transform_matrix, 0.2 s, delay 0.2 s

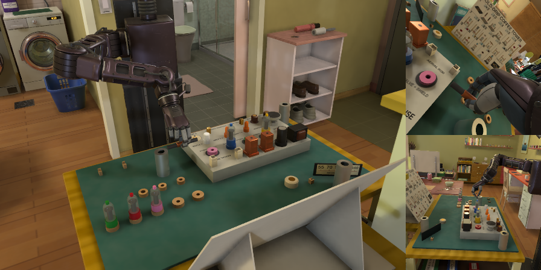R 491 12 122, 0 0 -100, 98 20 0, 9, tips 13 27 104, 20 49 105, 6 50 104, -8 35 47, -18 35 43. Base. Camera 1367 -146 640, -85 21 -49, 27 96 -4
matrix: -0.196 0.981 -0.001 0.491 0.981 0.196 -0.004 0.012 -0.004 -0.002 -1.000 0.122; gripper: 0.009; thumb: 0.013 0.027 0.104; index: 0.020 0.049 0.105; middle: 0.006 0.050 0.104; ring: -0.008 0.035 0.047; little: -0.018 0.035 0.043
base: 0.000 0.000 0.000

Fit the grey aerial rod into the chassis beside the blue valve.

matrix: -0.197 0.980 0.004 0.526 0.980 0.197 -0.001 0.104 -0.002 0.004 -1.000 0.121; gripper: 0.000; thumb: 0.015 0.045 0.098; index: 0.018 0.040 0.102; middle: 0.004 0.041 0.101; ring: -0.009 0.036 0.047
